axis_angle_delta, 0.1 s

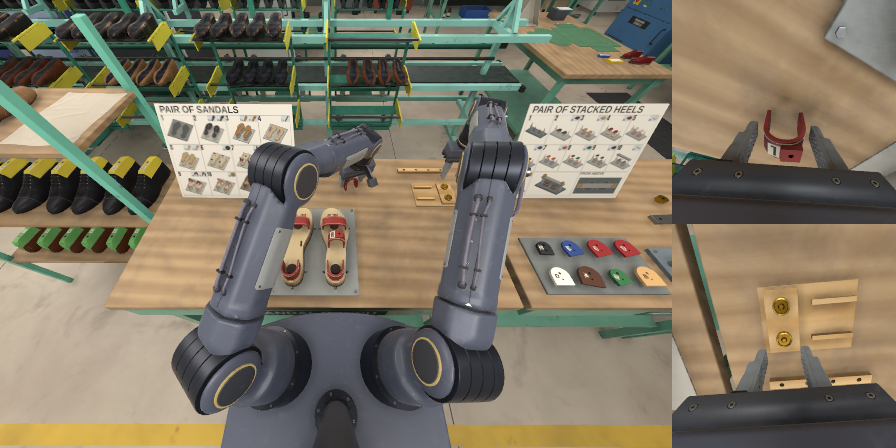R 621 -400 74, 0 0 -100, 0 100 0, 42. L 625 -55 40, 29 11 -95, -36 93 0, 64. Base. Head 0 56. Camera 45 -2 627, 56 0 -83, 0 -100 0

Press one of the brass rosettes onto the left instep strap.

right position: 0.0 0.0 0.0
left position: 0.0 0.0 -0.8; rotation: -0.41 -0.60 -0.69 0.1
base: 0.0 0.0 0.0
